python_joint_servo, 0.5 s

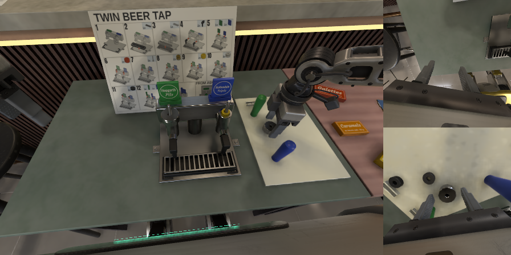R joints 104 66 -124 117 -94 69 -24, 372 -293 27, 0 0 -100, -96 27 0, 65. L joints 95 72 -73 128 -75 106 -142, 321 274 210, 0 0 -100, -35 -94 0, 59. Torso joints 330. Base. Head -6 55. Camera 112 -8 426, 57 -6 -82, -10 -99 0
right.servo_j([1.823, 1.148, -2.163, 2.043, -1.643, 1.204, -0.421])
right.gripper.move(0.065)
left.servo_j([1.664, 1.248, -1.276, 2.228, -1.303, 1.852, -2.472])
left.gripper.move(0.059)
torso.move(0.330)
base.move(0.000, 0.000, 0.000)
head.move(-0.105, 0.961)

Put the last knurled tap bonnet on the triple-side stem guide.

right.servo_j([1.806, 1.142, -2.167, 2.037, -1.654, 1.188, -0.416])
right.gripper.move(0.038)
head.move(-0.108, 0.960)
